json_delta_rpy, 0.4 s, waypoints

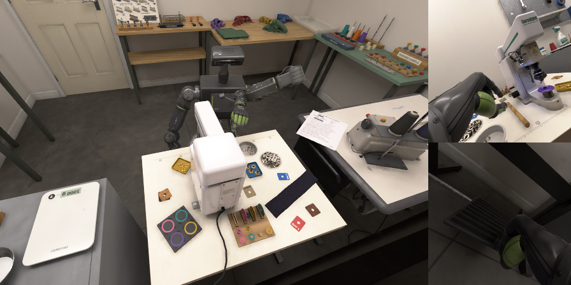R 464 -180 171, 11 11 -99, 97 18 13, 0, tips 21 44 80, 18 43 123, 6 44 74, -10 40 66, -22 39 60. L 444 1 867, 71 -29 -65, -68 -4 -73, 4, tips 15 -33 125, 15 -61 126, 6 -43 74, -10 -41 66, -21 -39 60. Base. Camera 1119 -178 1515, -67 9 -73, 9 100 4

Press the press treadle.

{"right": {"position": {"x": -8.5, "y": -1.5, "z": -31.4}, "rotation": {"roll": -0.4, "pitch": 0.6, "yaw": 0.0}, "thumb": {"thumb_x": -0.4, "thumb_y": 0.6, "thumb_z": 0.2}, "index": {"index_x": -0.9, "index_y": 3.4, "index_z": 1.2}, "middle": {"middle_x": 0.1, "middle_y": -0.3, "middle_z": 0.8}, "ring": {"ring_x": 0.0, "ring_y": 0.0, "ring_z": -0.1}, "little": {"little_x": 0.0, "little_y": 0.0, "little_z": -0.1}}, "left": {"position": {"x": 0.7, "y": -0.4, "z": -0.6}, "thumb": {"thumb_x": -0.2, "thumb_y": -0.1, "thumb_z": 0.0}, "index": {"index_x": -0.2, "index_y": 0.6, "index_z": -0.7}, "middle": {"middle_x": 0.0, "middle_y": 0.0, "middle_z": 0.1}, "little": {"little_x": 0.2, "little_y": 0.0, "little_z": 0.1}}, "base": {"forward": 0.1, "left": 0.1, "turn_left": 0.0}}
